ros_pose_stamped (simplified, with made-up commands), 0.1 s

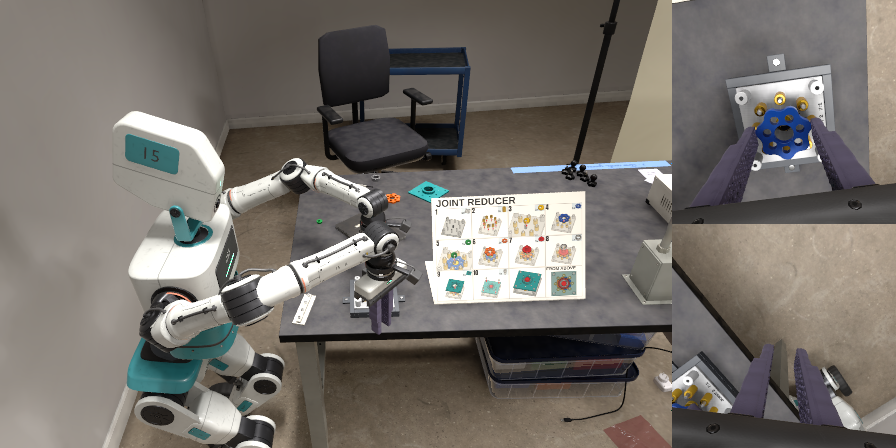R 555 -195 121, 0 0 -100, -69 -73 0, 25. L 545 11 77, 0 0 -100, 2 -100 0, 62. Base. Camera 522 -1004 990, -6 82 -57, 100 3 -6
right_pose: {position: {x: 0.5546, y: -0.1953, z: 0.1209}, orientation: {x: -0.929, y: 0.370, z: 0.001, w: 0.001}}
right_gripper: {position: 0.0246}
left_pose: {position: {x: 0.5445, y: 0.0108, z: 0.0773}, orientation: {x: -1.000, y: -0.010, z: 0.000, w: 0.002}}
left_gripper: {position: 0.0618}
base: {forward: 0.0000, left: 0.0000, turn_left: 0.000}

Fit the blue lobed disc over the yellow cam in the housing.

right_pose: {position: {x: 0.5545, y: -0.1952, z: 0.1207}, orientation: {x: -0.929, y: 0.369, z: 0.001, w: 0.000}}
left_pose: {position: {x: 0.5445, y: 0.0108, z: 0.0753}, orientation: {x: -1.000, y: -0.010, z: 0.000, w: 0.002}}
left_gripper: {position: 0.0518}
base: {forward: -0.0002, left: 0.0000, turn_left: 0.000}
